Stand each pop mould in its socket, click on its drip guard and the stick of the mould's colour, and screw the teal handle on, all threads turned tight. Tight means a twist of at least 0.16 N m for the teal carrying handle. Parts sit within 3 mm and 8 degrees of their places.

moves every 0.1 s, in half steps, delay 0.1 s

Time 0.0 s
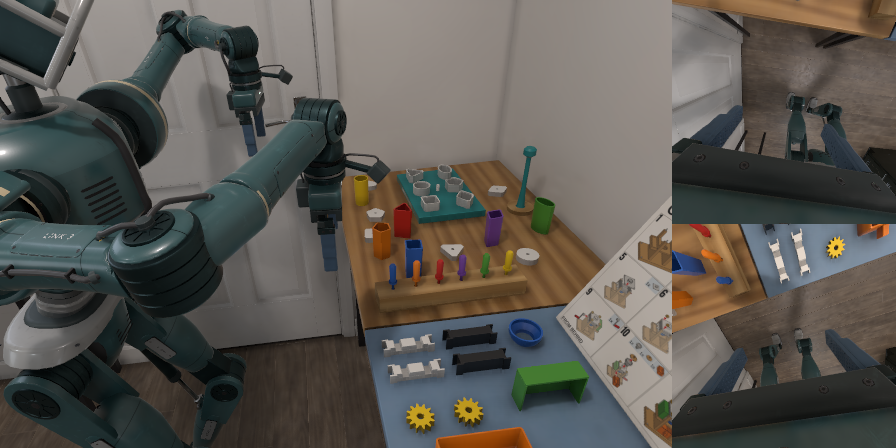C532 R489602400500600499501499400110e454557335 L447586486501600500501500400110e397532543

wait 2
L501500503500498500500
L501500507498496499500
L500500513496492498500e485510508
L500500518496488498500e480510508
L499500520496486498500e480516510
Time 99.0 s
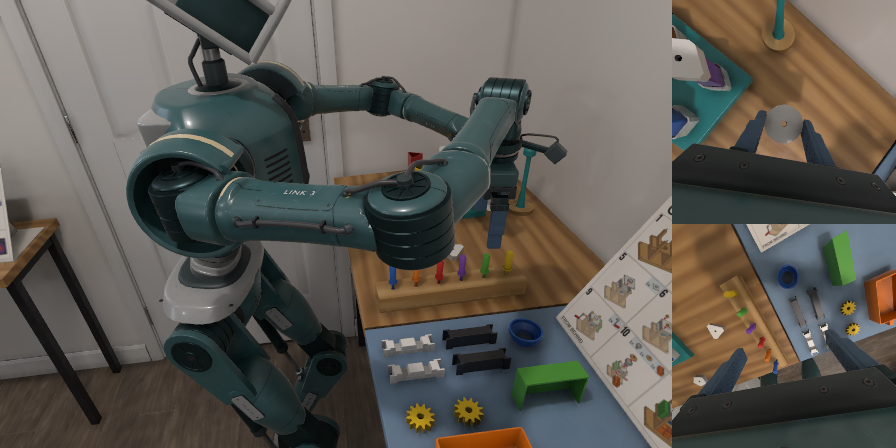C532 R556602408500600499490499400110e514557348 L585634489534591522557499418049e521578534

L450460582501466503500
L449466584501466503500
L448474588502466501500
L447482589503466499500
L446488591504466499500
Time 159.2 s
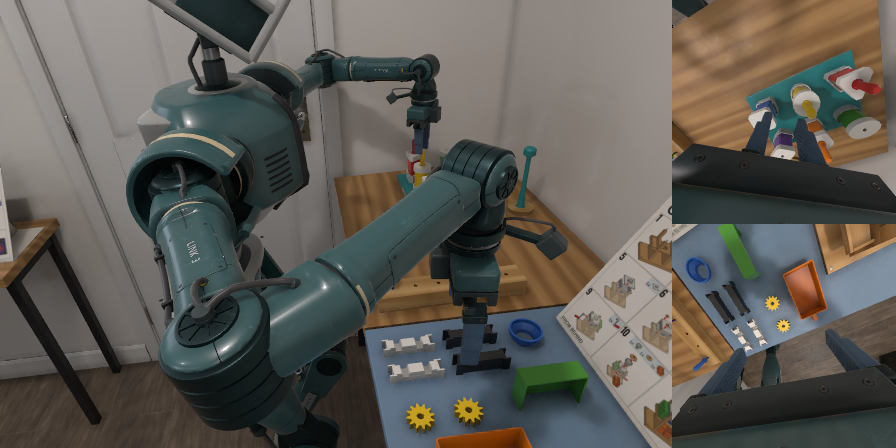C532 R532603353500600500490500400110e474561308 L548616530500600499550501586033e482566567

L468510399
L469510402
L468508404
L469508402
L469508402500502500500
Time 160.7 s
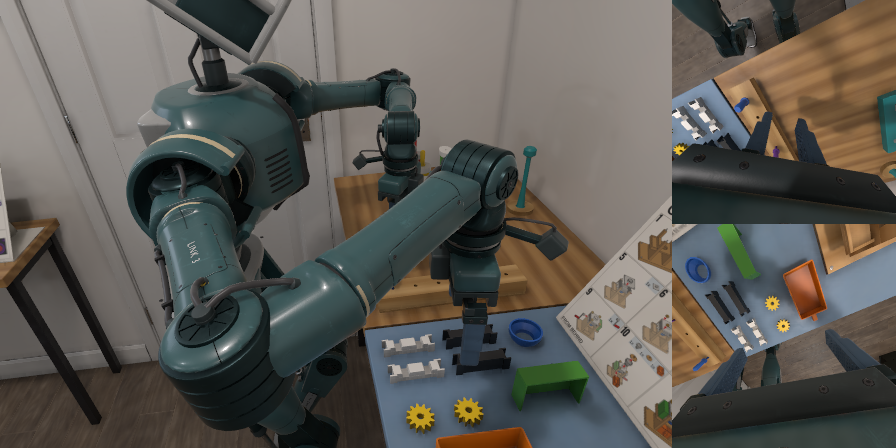C532 R532603353500600500490500400110e474561308 L523624446500600500551500586033e527572524

L476520419
L480532438
L489534466
L497528490
L500516500
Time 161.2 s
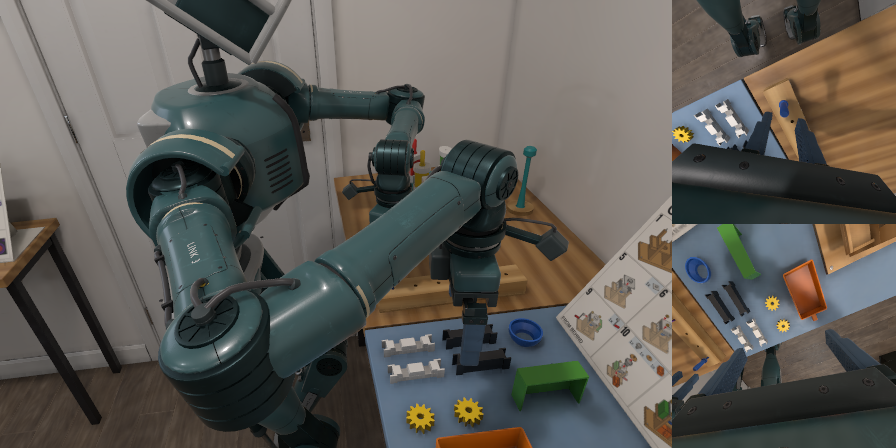C532 R532603353500600500490500400110e474561309 L518630430500600500551500586033e532576503

L499506502
hold
hold
hold
L502526501501500498500
L502552501
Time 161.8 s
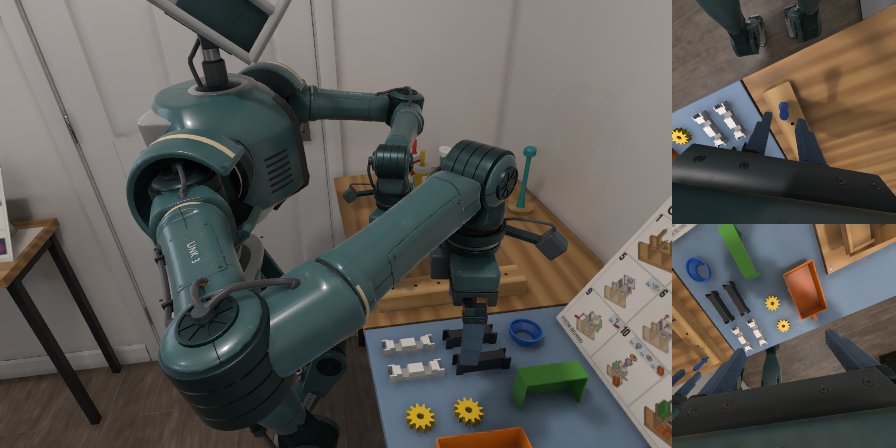C532 R532603353500600500490500400110e474561308 L518633430500600500551500586033e532578504

L500554500
L500544500500500500467
L499526502
L500510500
hold
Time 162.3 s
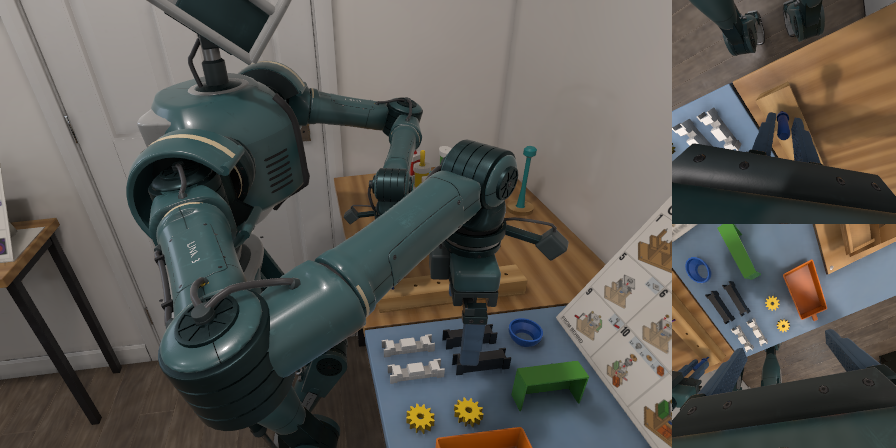C532 R532603353500600500490500400110e474561308 L519644430500600500551500586019e531584503

hold
hold
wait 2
L499472502
L501442504
L507424515
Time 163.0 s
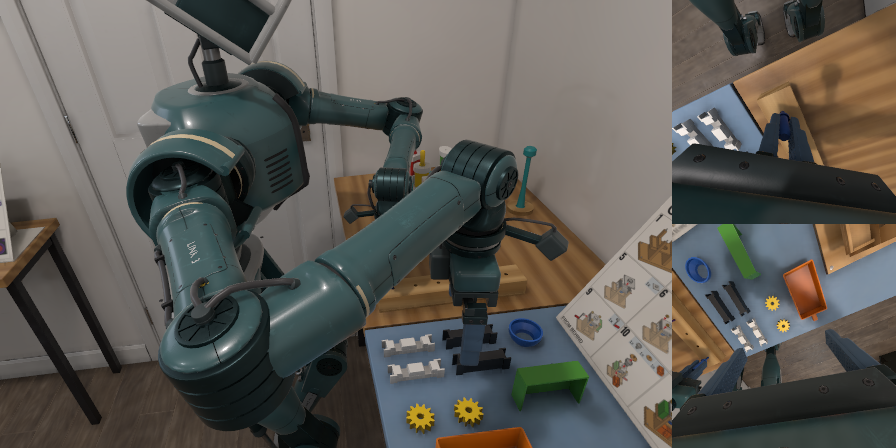C532 R532603353500600500490500400110e474561308 L518642430500600500551500586013e531583504

L516422533
L527444562502498501500e494462566
L537468587502496501500e481472589
L542478598502496501500e472476598
L542478598502496501500e463484597
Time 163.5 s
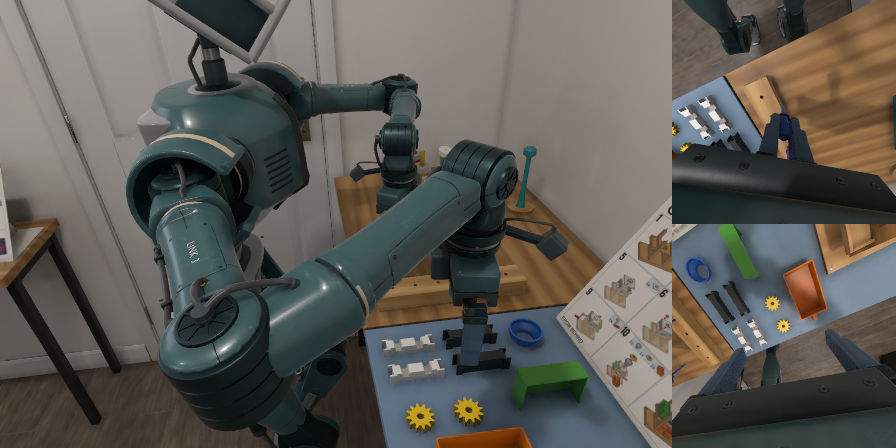C532 R532603353500600500490500400110e473561308 L524625443501600500549499587013e530573518

L541478595502496501500e458484589
L542478598502496501500
L542478598502496501500
L542478596502496501500
L542478596503496499500
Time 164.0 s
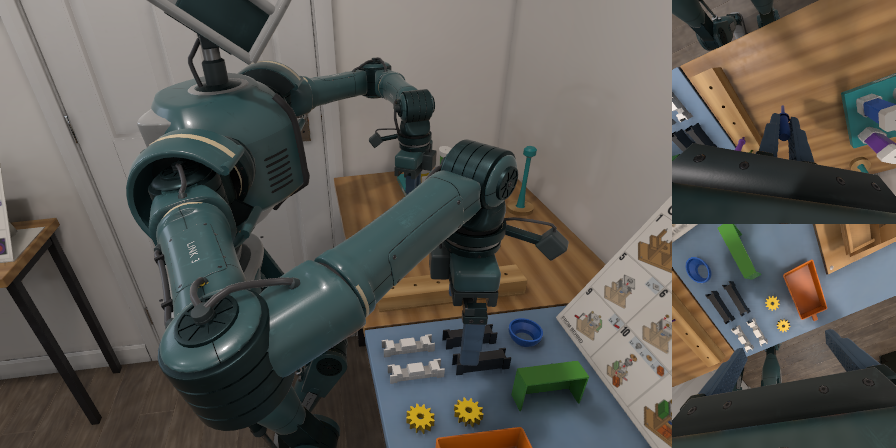C532 R532603353500600500490500400110e473561308 L535619471500600501546499589013e516568543

L542478598503496499500
L540478597502496501500
L542478596502496501500
L542478596503496499500
L541480595503496499500
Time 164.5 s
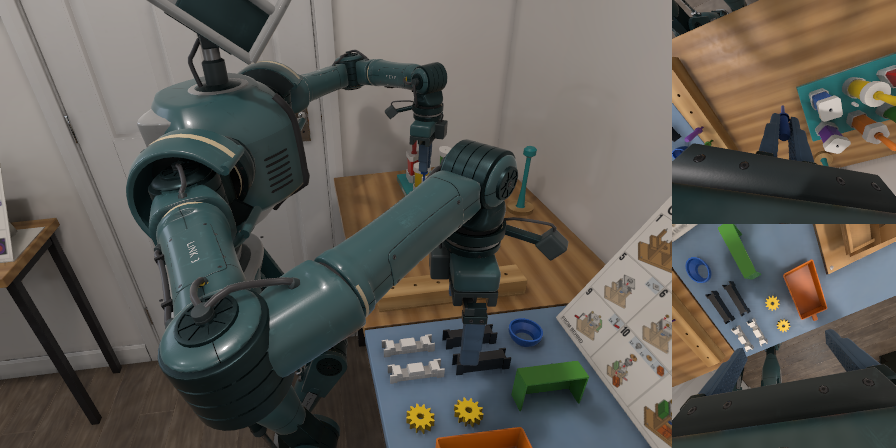C532 R532603353500600500490500400110e473561308 L546613499500600502543498590013e502566557

L538494585502496501500
L530510570502496501500
L518522538
L505524510
L500518500
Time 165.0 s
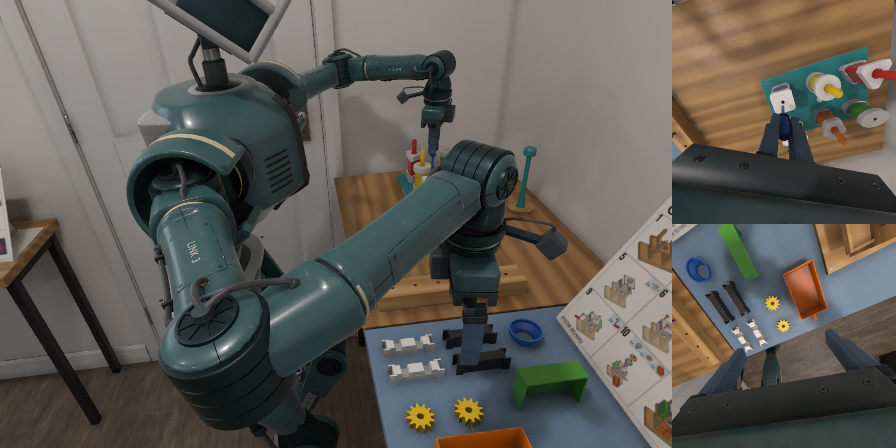C532 R532603353500600500490500400110e473561308 L554612519499600503540497592013e495566561

L500508500
hold
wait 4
L498502499
L496506499498500499500
L498510499
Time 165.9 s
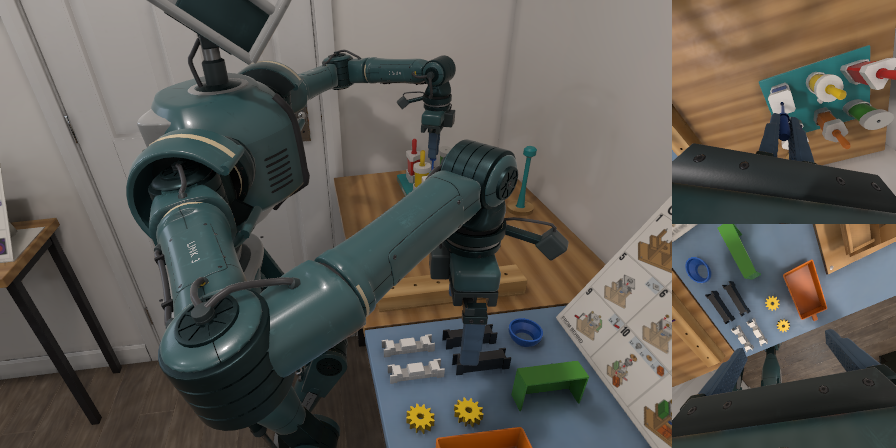C532 R532603353500600500490500400110e474561308 L554615519500600504540497592013e494567562

L500514500
L500516500
L500516500e499494502
L500510500e500492500
hold
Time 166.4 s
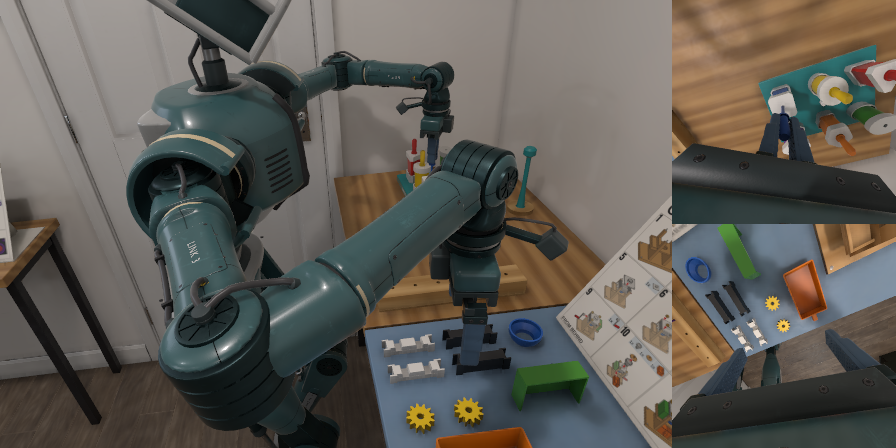C532 R532603353500600500490500400110e474561308 L554619519500600503540497592013e494567562

hold
hold
L500518500
L500536500
L500544500
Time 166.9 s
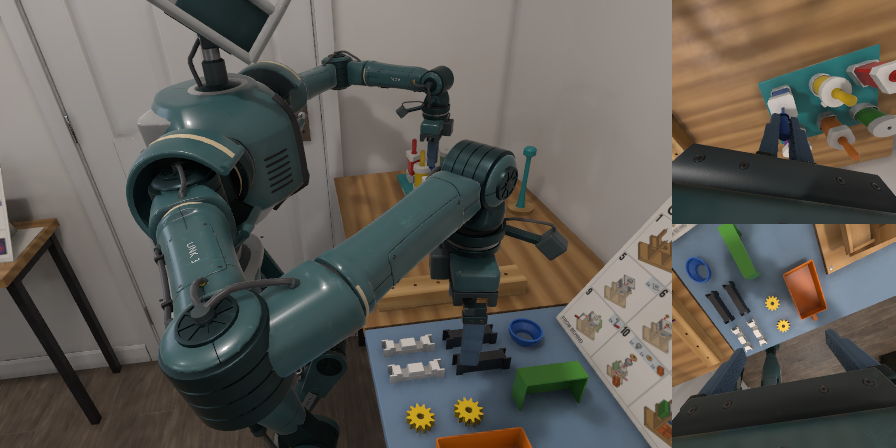C532 R532603353500600500490500400110e474561308 L554622519500600503540497592013e494567562

L500544500498500499500
L500534500
L500524500
L500522500
L500526500
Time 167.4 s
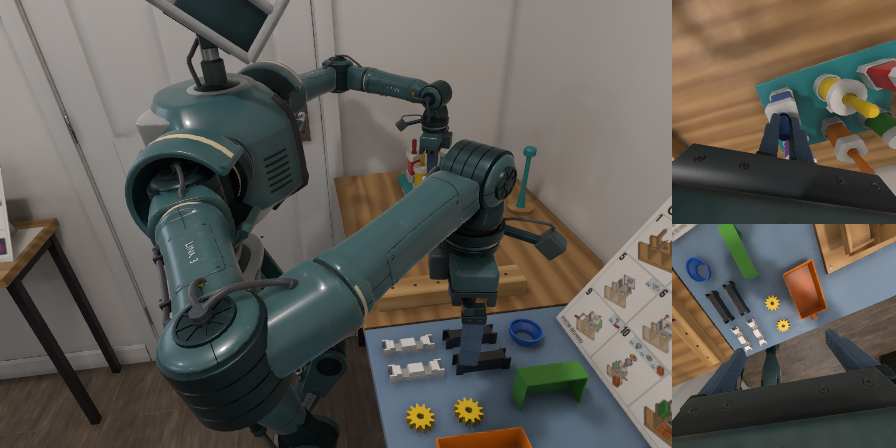C532 R532603353500600500490500400110e474561308 L554629519501600502540498592013e494569562

L497526501
L497524503
L497510503
L497496501
L497488501
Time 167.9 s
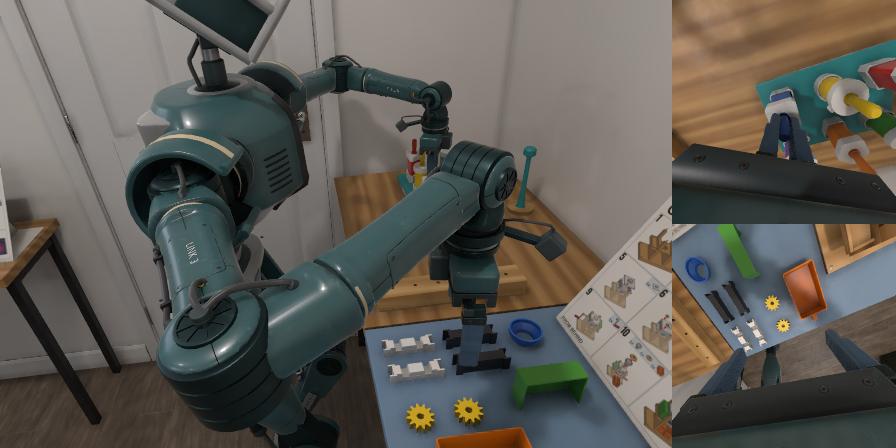C532 R532603353500600500490500400110e473561308 L554630519501600502540498592013e493569562

L500484500
L500488500
hold
hold
hold
L500508500
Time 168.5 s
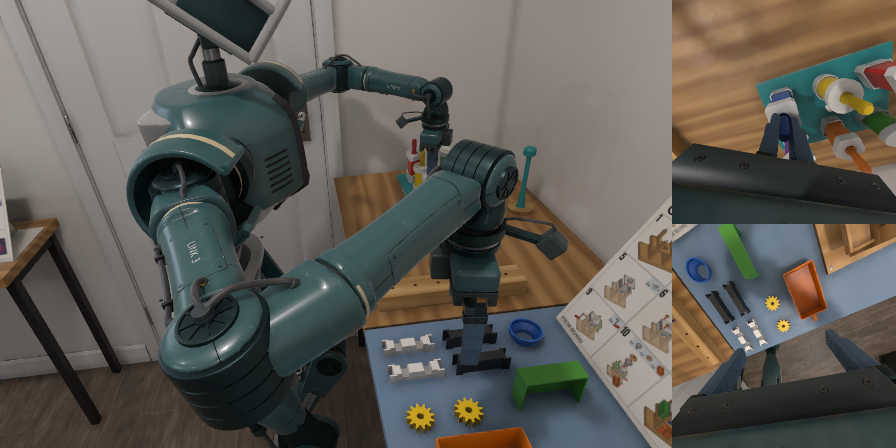C532 R532603353500600500490500400110e474561308 L554627519500600502540498592013e493569562

L500514500
L500512500
L500504500500500500515
L500502500
hold
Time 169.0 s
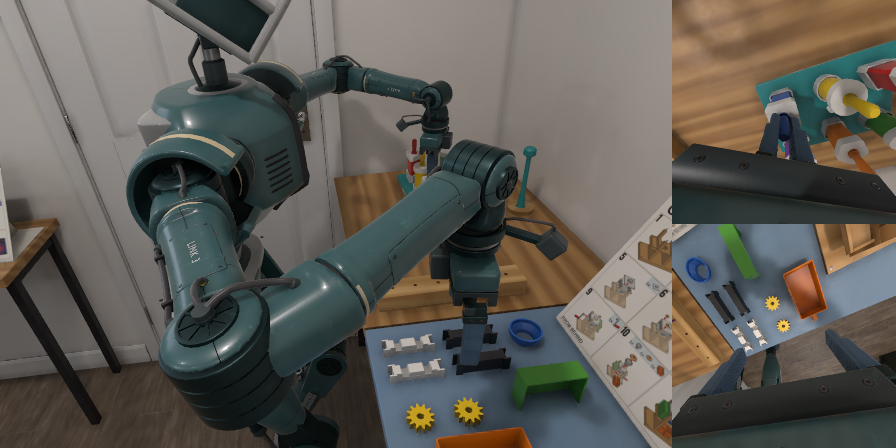C532 R532603353500600500490500400110e474561308 L554629519500600502540498592018e494569562

hold
hold
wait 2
L500474500
L499446496
L500438477
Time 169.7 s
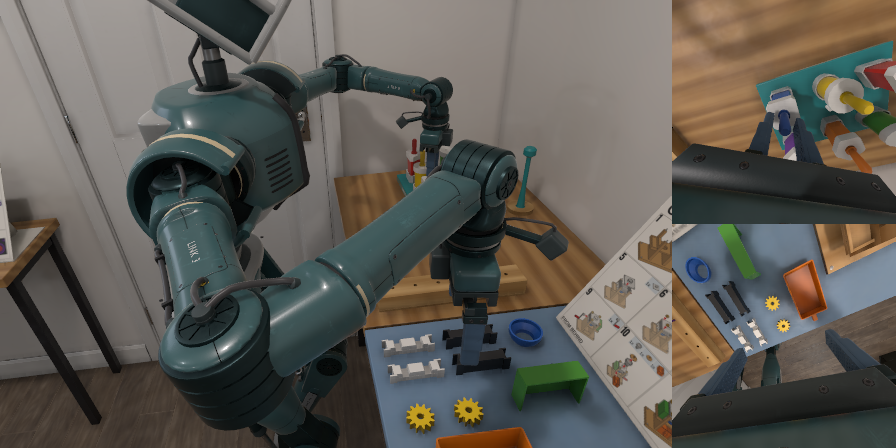C532 R532603353500600500490500400110e474561308 L554626519500600502540498592028e494569562

L500444451500502500505
L500472423500504500500
L500500404499504502500
L499512396499504502500e562504450
L499512396500504500500e562498444
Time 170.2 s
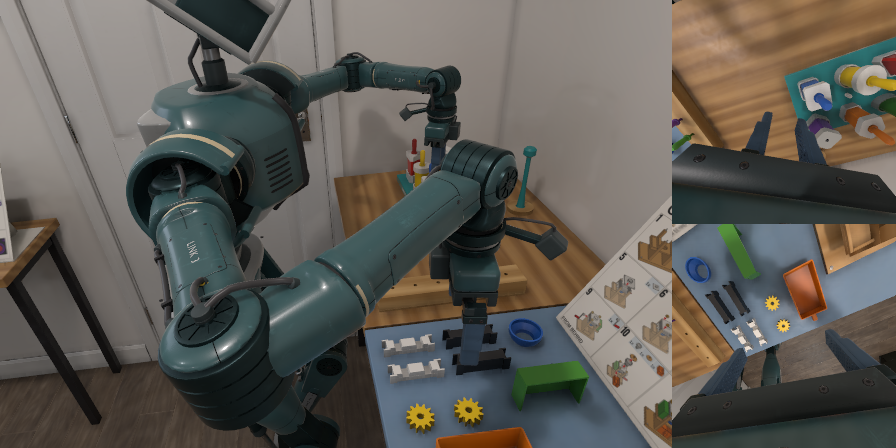C532 R532603353500600500490500400110e474561308 L554617500500600502542499591033e503567556

L499512394498506499500
L501512394
L501512394498504499500
L499512396500504500500
L499512396500504500500
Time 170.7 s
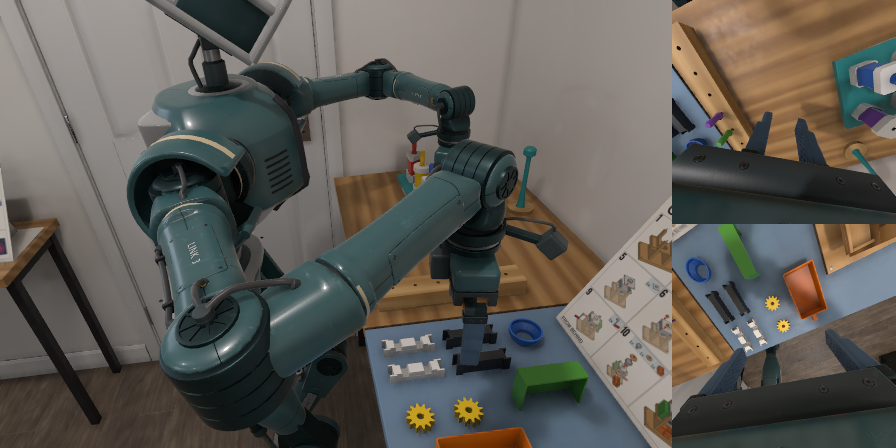C532 R532603353500600500490500400110e474561309 L555621470500600501546499589033e520569538

L499512396498506499500
L499512396498506499500
L499512400498504499500
L499522413498504499500
L501532432
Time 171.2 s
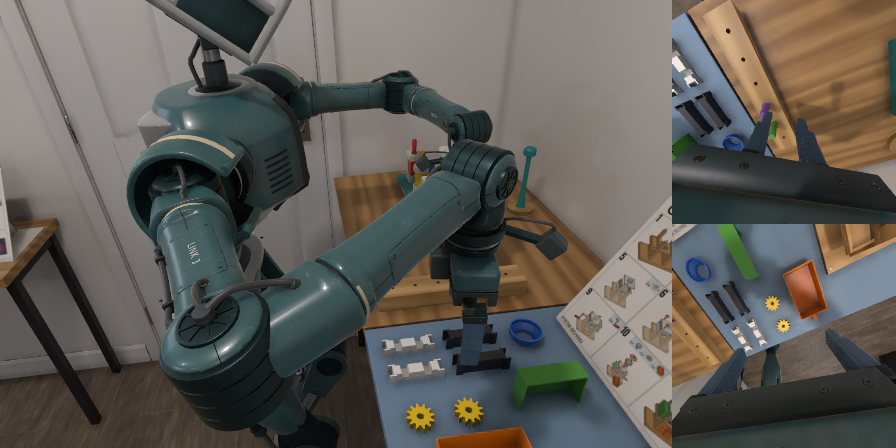C532 R532603353500600500490500400110e474561309 L555624442500600501550500587033e531571514

L501534462
L500528489
L500518500
hold
L500502500
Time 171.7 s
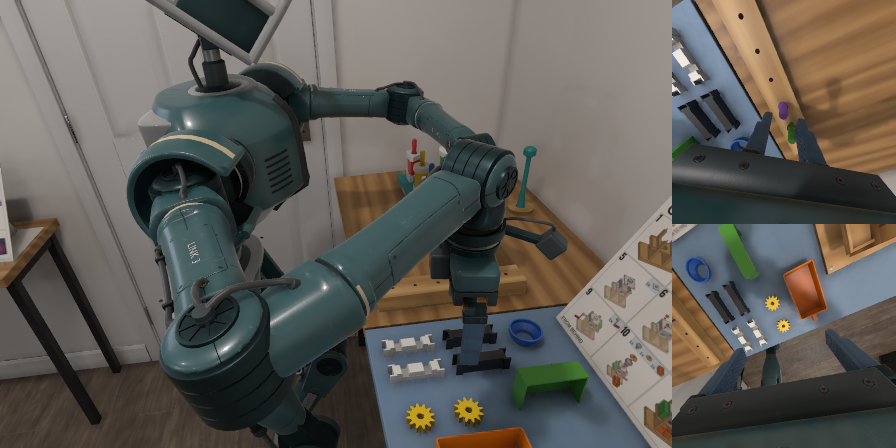C532 R532603353500600500490500400110e474561309 L555632435500600500550500586033e532575505

hold
hold
hold
L500526500500502500500
L498552499
L498556499498502499500
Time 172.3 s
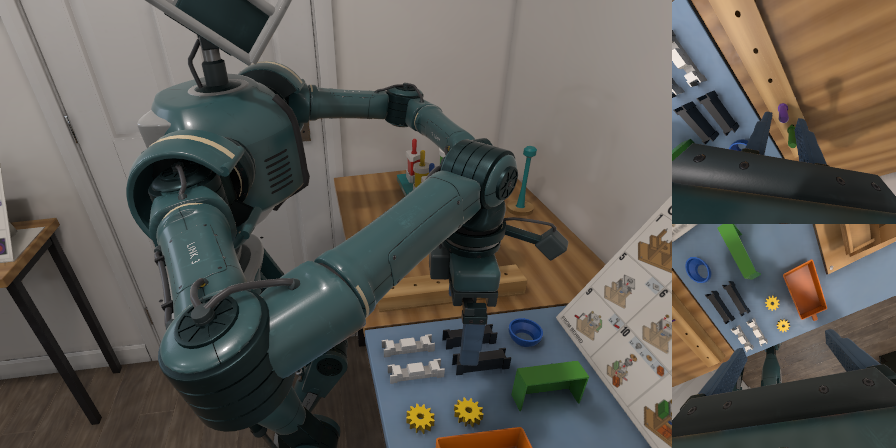C532 R532603353500600500490500400110e474561309 L555636435500600500551500586033e532576505

L500544500498502499467
L499528502
L500510500
L500502500
hold
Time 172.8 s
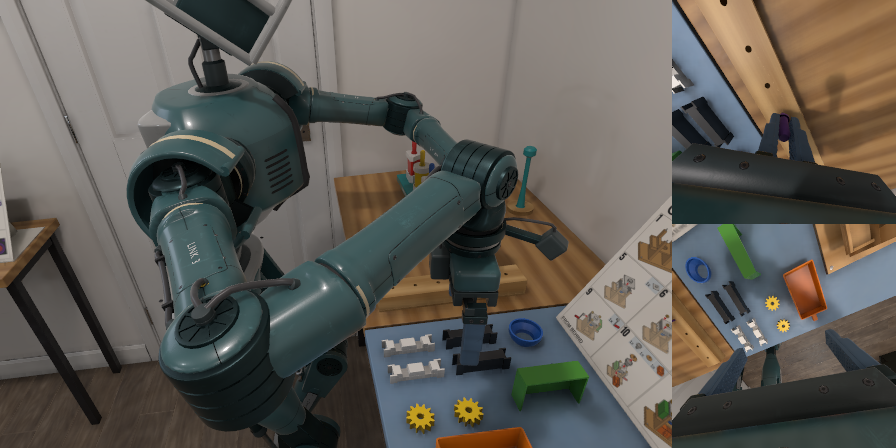C532 R532603353500600500490500400110e474561309 L555644435500600500552500585014e531581505

hold
L500474500
L501446503
L504426512500498500500
L509422529
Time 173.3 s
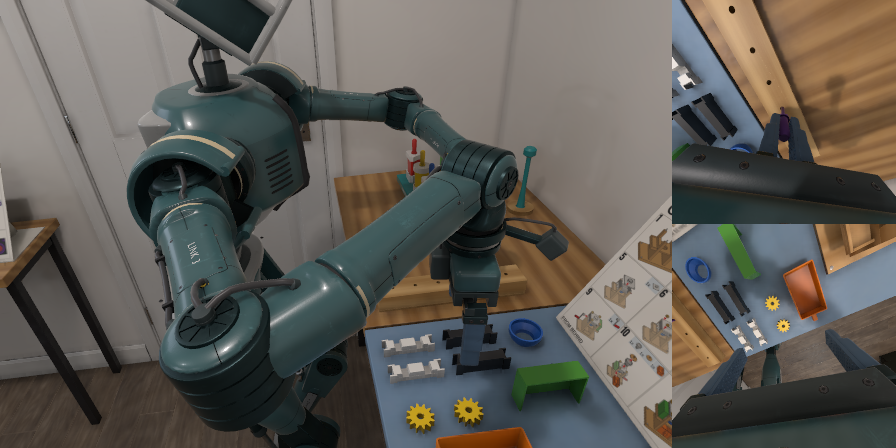C532 R532603353500600500490500400110e474561309 L555636435500600500552500585013e532578506

L517440559502498501500
L524466587502496501500
L527476597502494501500
L529478597502496501500
L530478595502496501500
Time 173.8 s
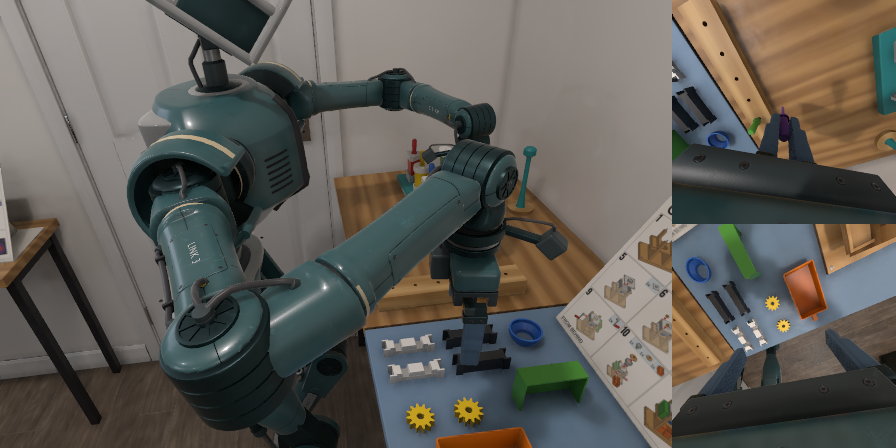C532 R532603353500600500490500400110e474561309 L561623456500600501549499587013e529571521

L529478597502496501500e471478564
L527478599502496501500e471478558
L527478597502496501500e469490553
L529478597502494501500e471494545
L529478597502494501500e473488539
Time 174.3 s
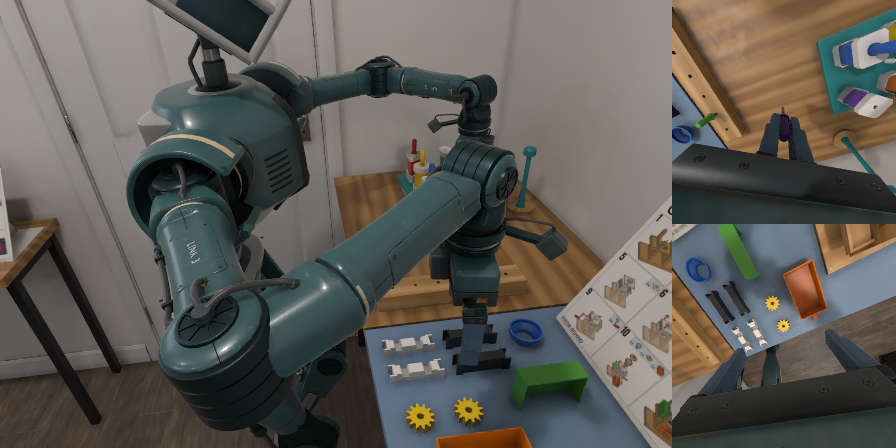C532 R532603353500600500490500400110e473561308 L568617483500600501545499589013e520567537

L527478597502496501500
L529476597502496501500
L529476597502496501500
L528480595502496501500
L524494583500496500500
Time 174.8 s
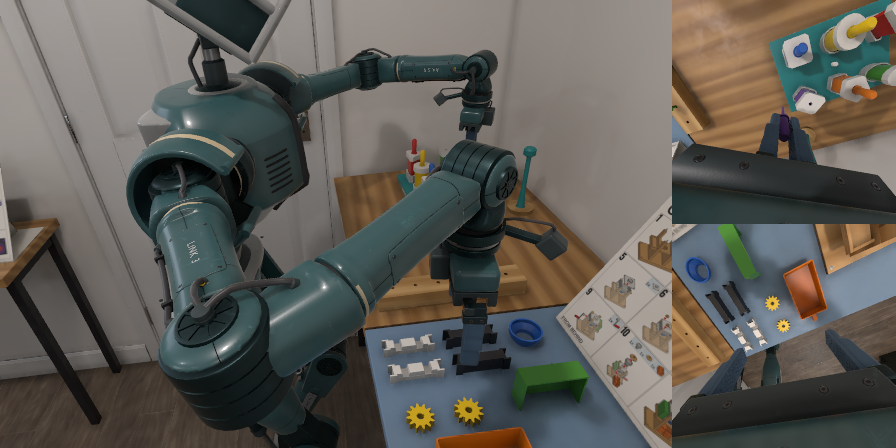C532 R532603353500600500490500400110e473561308 L575611511499600502541498591013e513564547

L520512564501496498500
L511522536
L502524511
L500516500
L501508498
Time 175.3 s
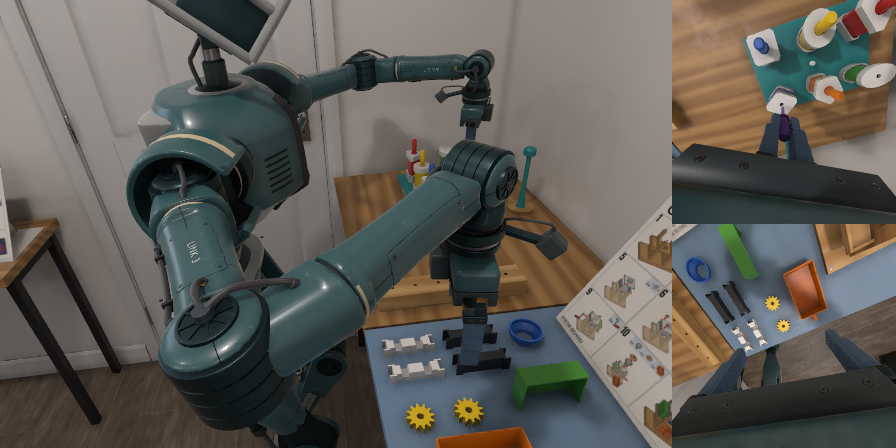C532 R532603353500600500490500400110e473561308 L578614522499600503539498592013e510565550

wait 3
L500500500
hold
hold
L499502497499500502500
L499506497499500504500
L500510500
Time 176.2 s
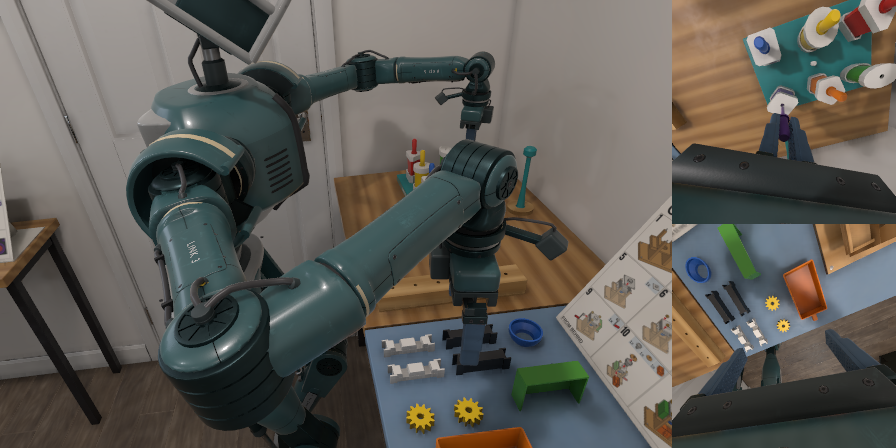C532 R532603353500600500490500400110e474561308 L578615522498600502539498592013e510566550

L500512500
L500516500
L500516500
L500510500
hold
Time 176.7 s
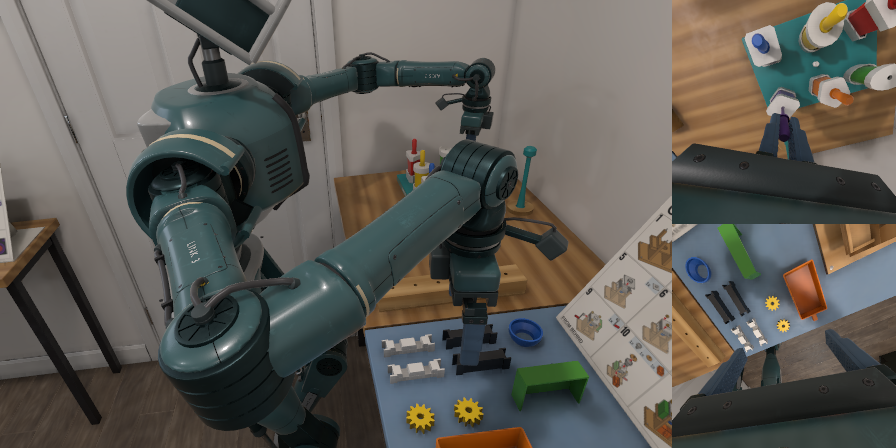C532 R532603353500600500490500400110e474561308 L578619522498600502539499592013e511567549

hold
L500518500
L500538500
L500546500
L500542500
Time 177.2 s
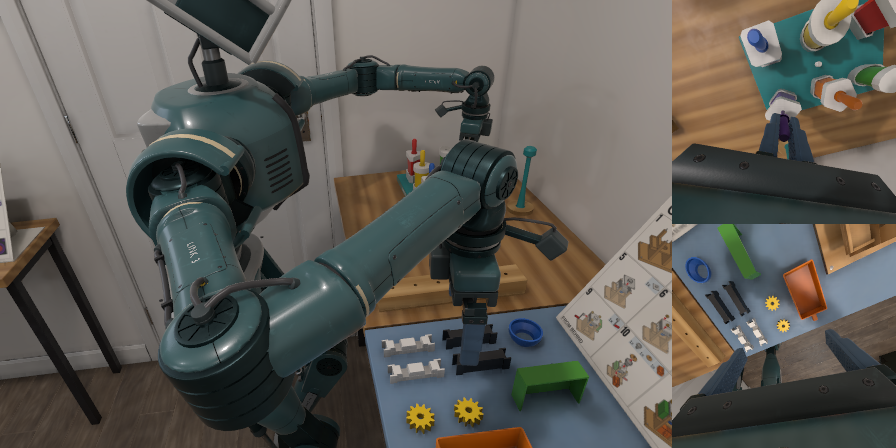C532 R532603353500600500490500400110e473561308 L578624522498600502539499592013e511569549

L498534499
L500526500
L500522500
L500526500
L500526500
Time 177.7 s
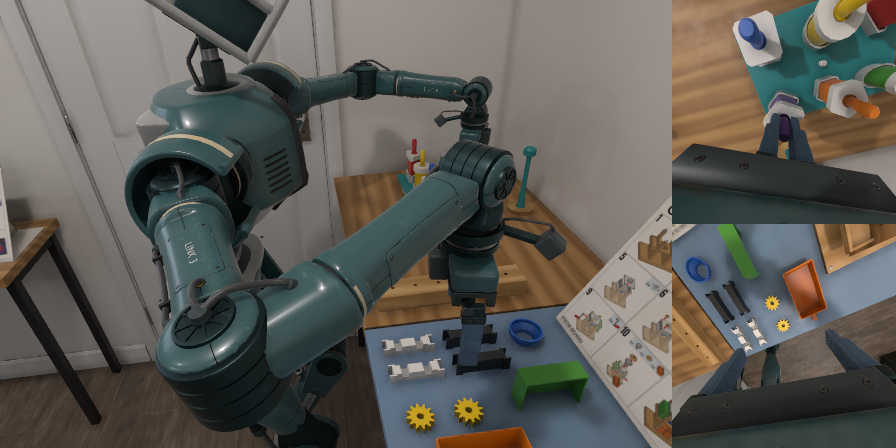C532 R532603353500600500490500400110e473561308 L579629522499600502539498592013e511571549

L497524501
L497510501
L497498501
L499490502
L499486502
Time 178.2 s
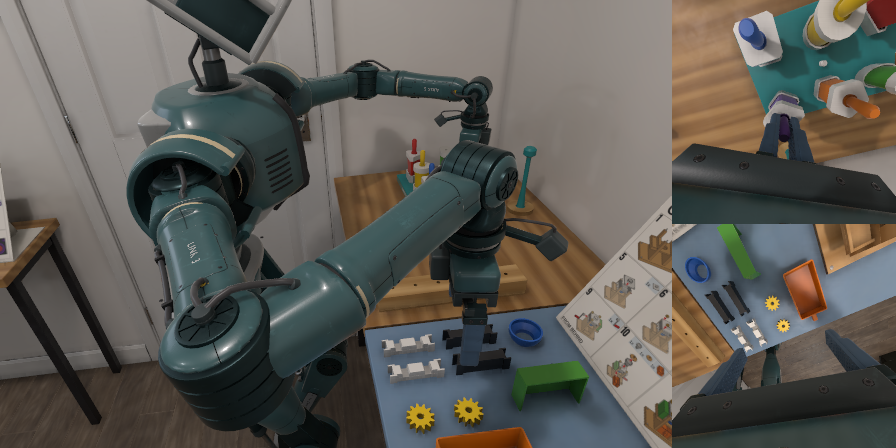C532 R532603353500600500490500400110e473561308 L578629522498600502539499592013e510571549

L500488500
hold
hold
L500506500
L498514499
L498512499
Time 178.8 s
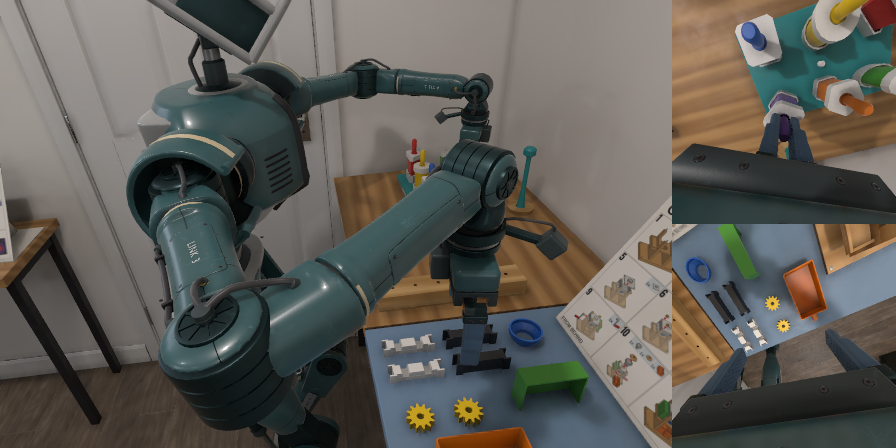C532 R532603353500600500490500400110e474561308 L578628522498600502539499592013e510571549

L500504500500500500515
L500502500
hold
L500502500
hold
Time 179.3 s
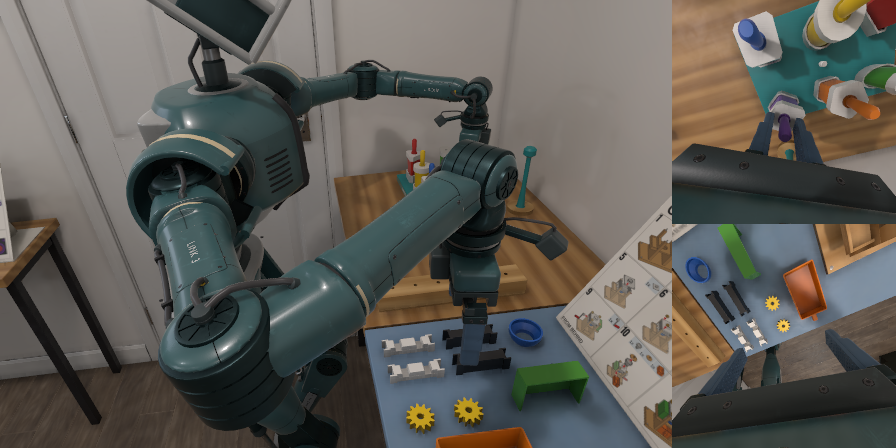C532 R532603353500600500490500400110e474561308 L578630522498600502539499592028e510571549

hold
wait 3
L500470500
L499442496500500500505
L496438475500498500500e508472494
L493450449
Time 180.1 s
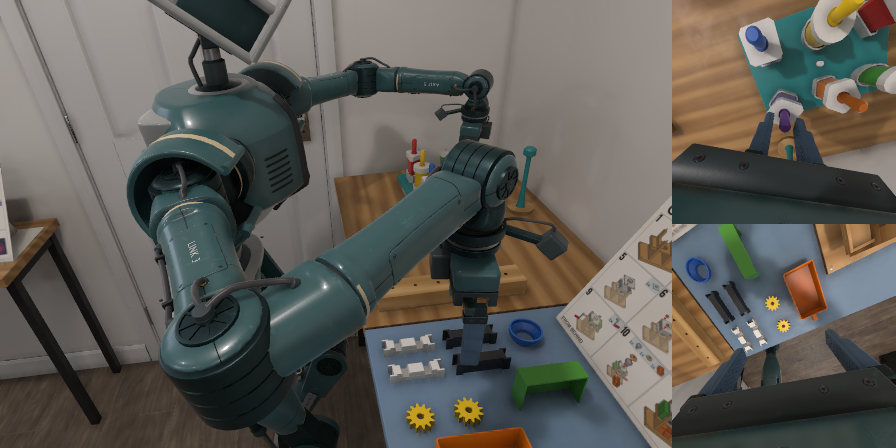C532 R532603353500600500490500400110e474561308 L578623521498600502539499592030e510569549

L488474419500496500500
L485500399
L485512393500496500500
L485512393498496499500
L483512392498496499500
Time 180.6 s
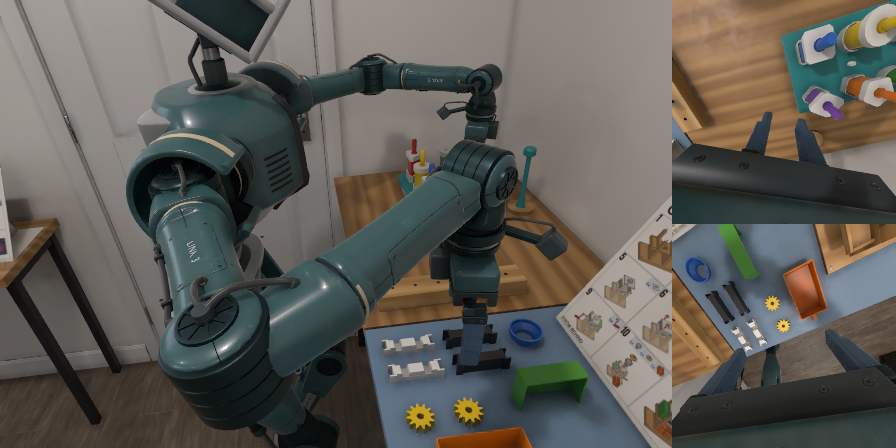C532 R532603353500600500490500400110e473561308 L575618499498600502536499593033e517567542

L483512392498496499500
L483512392499496497500
L485510393499496497500e530502439
L485510393498496499500e532500428
L485510393498494499500
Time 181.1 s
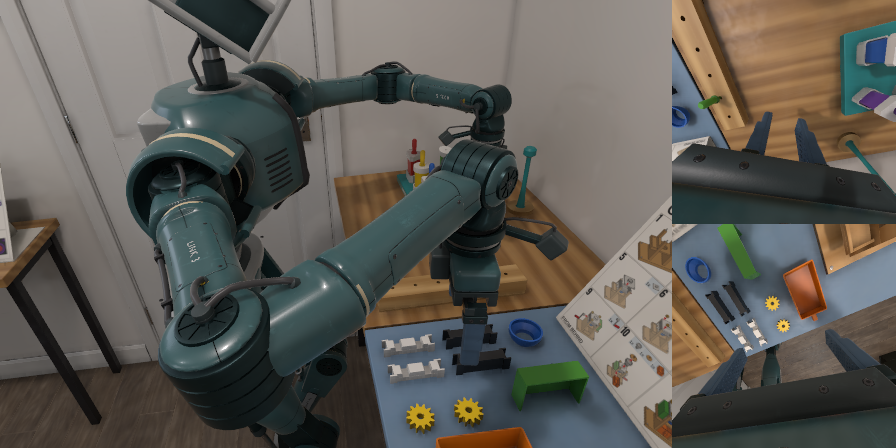C532 R532603353500600500490500400110e474561308 L572621469499600501532499595033e526569527

L483512392
L484514397498496499500
L487522411
L489532428500498500500
L494534458
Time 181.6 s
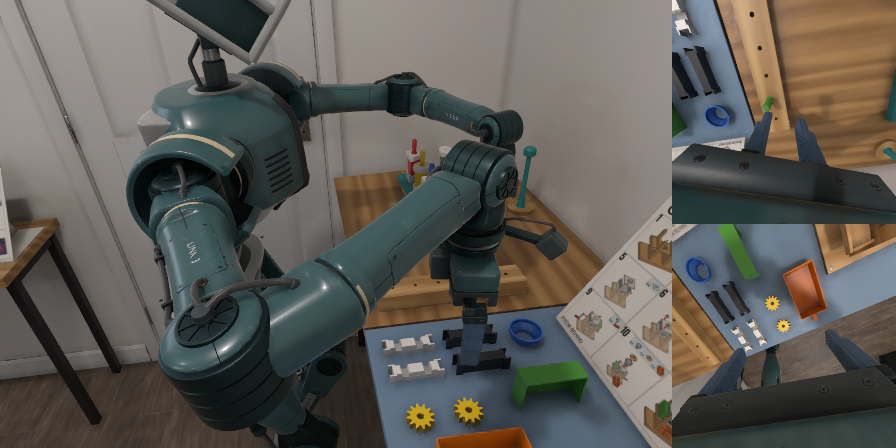C532 R532603353500600500490500400110e474561308 L568625440499600500529500596033e533571506

L498528487
L500518500499500497500
hold
L500502500
hold
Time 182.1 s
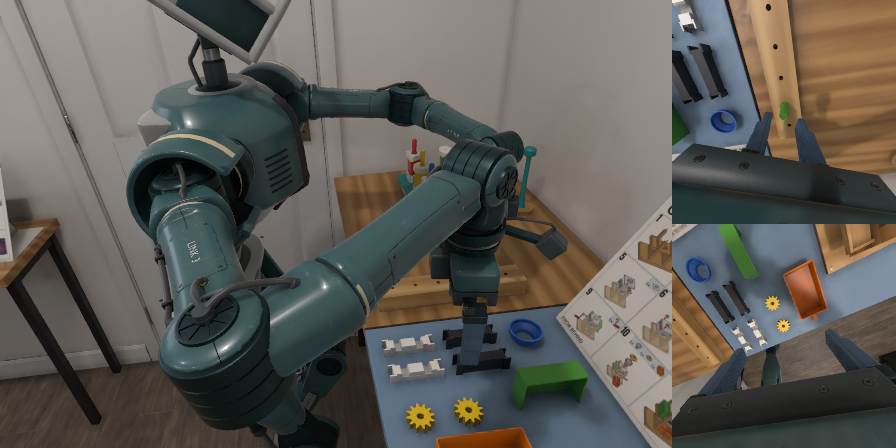C532 R532603353500600500490500400110e474561309 L567632434500600500528500596033e533574501

hold
hold
L499526502499498502500
L499552502
L500558500
L501546498501500498467
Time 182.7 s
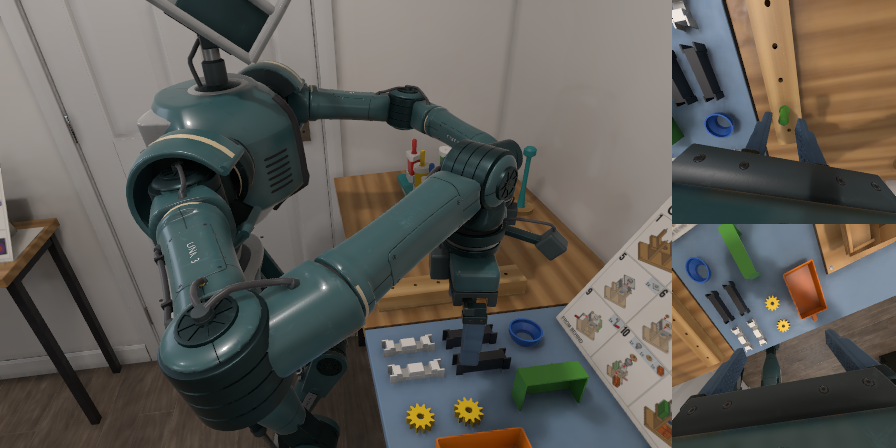C532 R532603353500600500490500400110e473561308 L567637435499600500527500596033e532577501

L500528500
L499510502
hold
L500500500
hold
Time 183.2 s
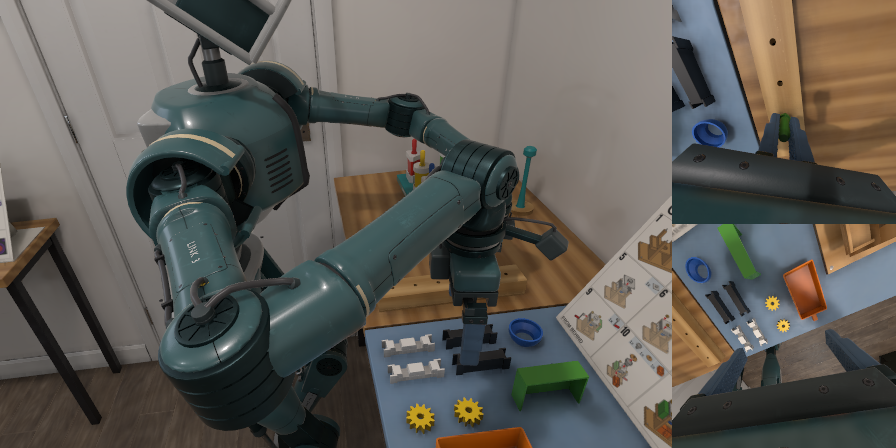C532 R532603353500600500490500400110e474561308 L567644435500600500527500596014e532580500

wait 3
L501474498
L500446500
L498426512
L496420530499500502500
L494438559499502502500
